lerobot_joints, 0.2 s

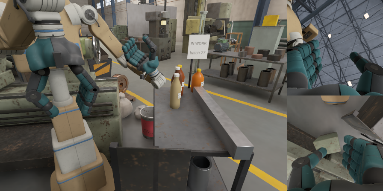R joints 72 -5 47 10 -113 -64, 651 7 339, 0 0 -100, 0 100 0, 50, tips 0 -40 180, 43 36 183, 14 36 183, -14 36 183, -43 36 183. L joints 1 37 74 9 111 -25, 344 405 452, -9 -48 88, 88 37 29, 92, tips 0 60 180, 43 -57 183, 14 -57 183, -14 -57 183, -43 -57 183. Torso joints 747. Camera 1091 -8 539, -78 47 -42, 52 85 -2
{"right_j1.pos": 72.1, "right_j2.pos": -5.4, "right_j3.pos": 46.8, "right_j4.pos": 10.0, "right_j5.pos": -113.3, "right_j6.pos": -64.1, "right_grip.pos": 32, "right_thumb_x.pos": 0.0, "right_thumb_y.pos": -39.8, "right_thumb_z.pos": 180.3, "right_index_x.pos": 42.7, "right_index_y.pos": 36.0, "right_index_z.pos": 183.4, "right_middle_x.pos": 14.2, "right_middle_y.pos": 36.0, "right_middle_z.pos": 183.4, "right_ring_x.pos": -14.2, "right_ring_y.pos": 36.0, "right_ring_z.pos": 183.4, "right_little_x.pos": -42.7, "right_little_y.pos": 36.0, "right_little_z.pos": 183.4, "left_j1.pos": 0.5, "left_j2.pos": 37.1, "left_j3.pos": 73.9, "left_j4.pos": 8.9, "left_j5.pos": 110.6, "left_j6.pos": -25.3, "left_grip.pos": 59, "left_thumb_x.pos": 0.0, "left_thumb_y.pos": 60.3, "left_thumb_z.pos": 180.4, "left_index_x.pos": 42.7, "left_index_y.pos": -57.4, "left_index_z.pos": 183.5, "left_middle_x.pos": 14.2, "left_middle_y.pos": -57.4, "left_middle_z.pos": 183.5, "left_ring_x.pos": -14.2, "left_ring_y.pos": -57.4, "left_ring_z.pos": 183.5, "left_little_x.pos": -42.7, "left_little_y.pos": -57.4, "left_little_z.pos": 183.5, "t1.pos": 746.7}

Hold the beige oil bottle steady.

{"right_j1.pos": 72.1, "right_j2.pos": -5.5, "right_j3.pos": 46.7, "right_j4.pos": 10.0, "right_j5.pos": -113.3, "right_j6.pos": -64.1, "right_grip.pos": 32, "right_thumb_x.pos": 0.0, "right_thumb_y.pos": -39.6, "right_thumb_z.pos": 180.4, "right_index_x.pos": 42.7, "right_index_y.pos": 36.2, "right_index_z.pos": 183.4, "right_middle_x.pos": 14.2, "right_middle_y.pos": 36.2, "right_middle_z.pos": 183.4, "right_ring_x.pos": -14.2, "right_ring_y.pos": 36.2, "right_ring_z.pos": 183.4, "right_little_x.pos": -42.7, "right_little_y.pos": 36.2, "right_little_z.pos": 183.4, "left_j1.pos": 0.5, "left_j2.pos": 30.7, "left_j3.pos": 72.8, "left_j4.pos": 14.9, "left_j5.pos": 110.4, "left_j6.pos": -20.9, "left_grip.pos": 59, "left_thumb_x.pos": 0.0, "left_thumb_y.pos": 60.8, "left_thumb_z.pos": 180.4, "left_index_x.pos": 42.7, "left_index_y.pos": -57.8, "left_index_z.pos": 183.5, "left_middle_x.pos": 14.2, "left_middle_y.pos": -57.8, "left_middle_z.pos": 183.5, "left_ring_x.pos": -14.2, "left_ring_y.pos": -57.8, "left_ring_z.pos": 183.5, "left_little_x.pos": -42.7, "left_little_y.pos": -57.8, "left_little_z.pos": 183.5, "t1.pos": 746.7}
